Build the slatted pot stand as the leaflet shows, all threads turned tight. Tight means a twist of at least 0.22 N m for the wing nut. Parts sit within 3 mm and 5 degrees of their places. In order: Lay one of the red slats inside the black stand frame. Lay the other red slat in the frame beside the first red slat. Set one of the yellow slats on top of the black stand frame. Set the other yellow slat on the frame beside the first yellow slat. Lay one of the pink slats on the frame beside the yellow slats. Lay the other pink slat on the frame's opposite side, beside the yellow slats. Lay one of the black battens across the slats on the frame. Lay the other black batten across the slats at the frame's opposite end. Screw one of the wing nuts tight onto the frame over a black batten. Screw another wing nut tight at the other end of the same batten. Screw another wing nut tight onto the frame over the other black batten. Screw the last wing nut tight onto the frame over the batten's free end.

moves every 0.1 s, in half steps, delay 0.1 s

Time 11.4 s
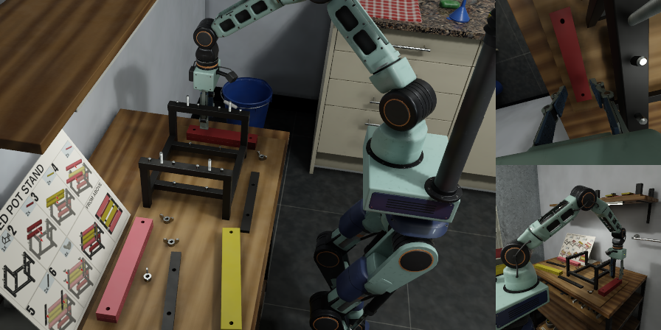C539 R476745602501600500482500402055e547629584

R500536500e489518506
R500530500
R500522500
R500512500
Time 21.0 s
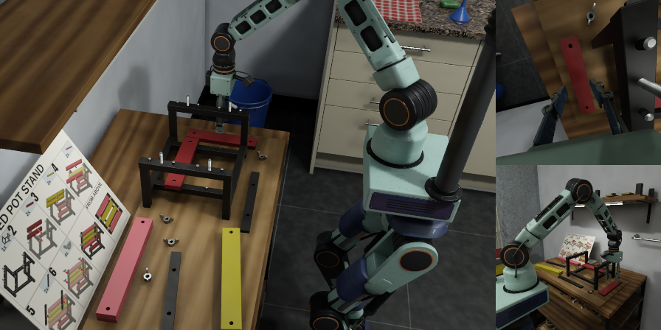C539 R489748599501600500482500402055e554622583

R500548498500502500500
R502536498
R500526500
R500514500
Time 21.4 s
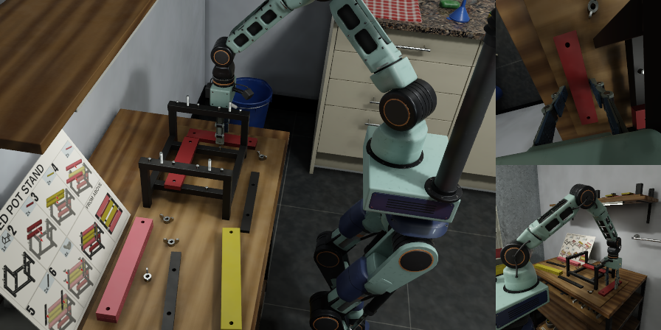C539 R489757599501600500481500402055e551626584

hold
hold
R500500500500500502478
hold
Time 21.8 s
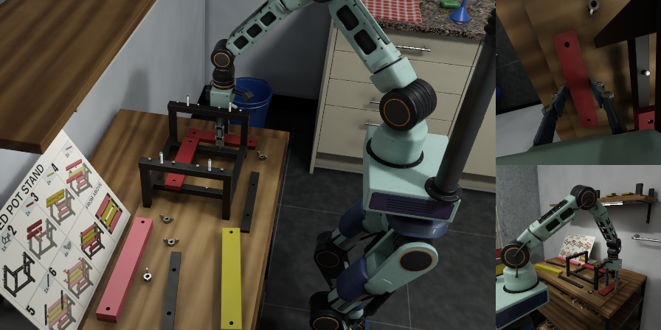C539 R489757599500600500481500402055e551626584

hold
hold
hold
hold
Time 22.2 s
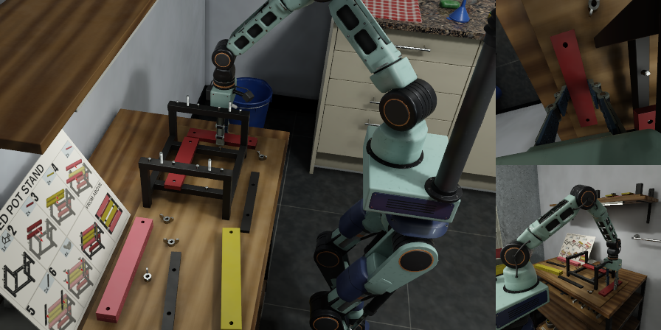C539 R489757599500600500481500402044e551626585

hold
hold
R500472502
R500440502
R500410500
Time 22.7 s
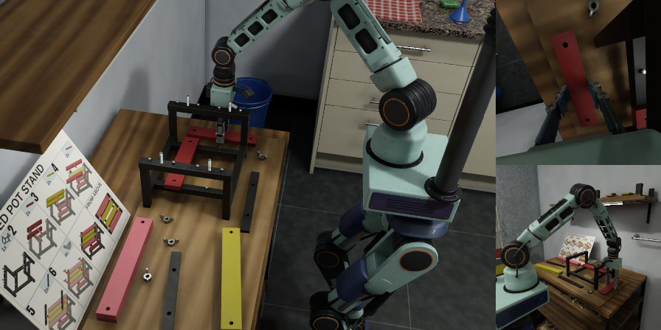C539 R489751599500600500482500402044e553622583

R500394498e540456485
R500382500
R500380500498506498500
R497382496498522498500
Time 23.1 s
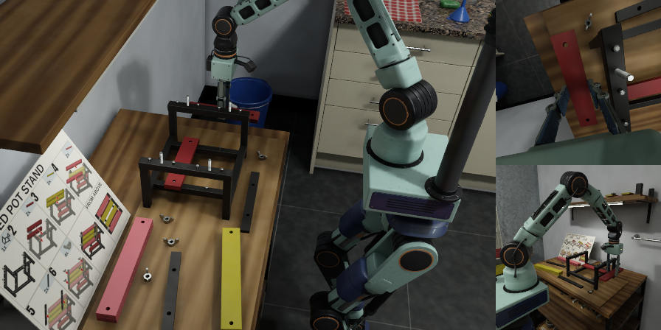C539 R489725599500600500480500402044e563612578

R497388492500536500500
R497408476500540500500
R496436456500540498500
R492464424500548498500
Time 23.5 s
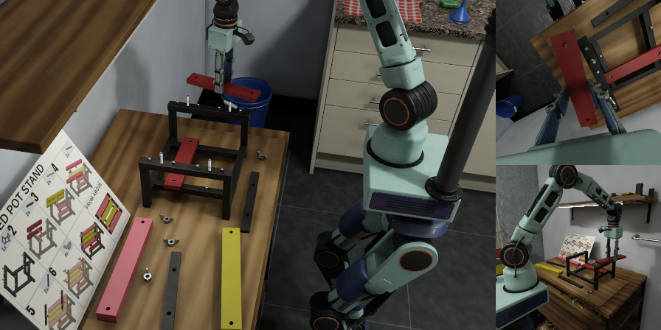C539 R488705594500600500453500412044e567605569

R490486396500558500500
R488500383500564500500
R488508383500566500500
R487514385498566500500
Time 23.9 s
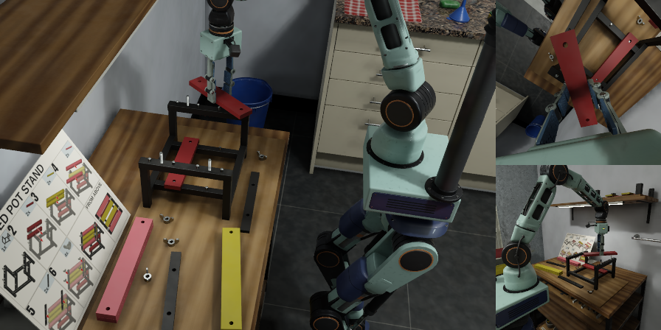C539 R485705567501600500414501448044e566602557

R489518386498564500500e490498467
R492532412500556500500
R494552442500548500500
R496580470498546500500
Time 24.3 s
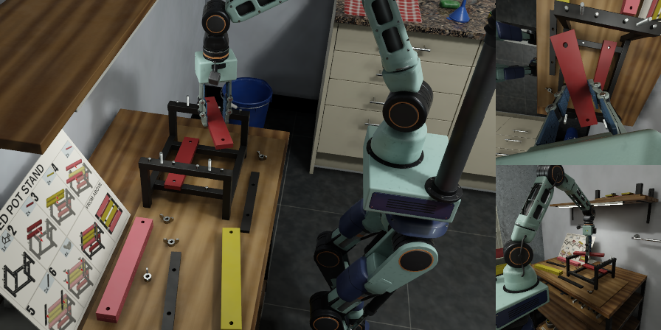C539 R484714550501600501401501486044e562603551

R499600490498548502500
R500602498500542502500
R500588500500532500500
R500562500500518500500
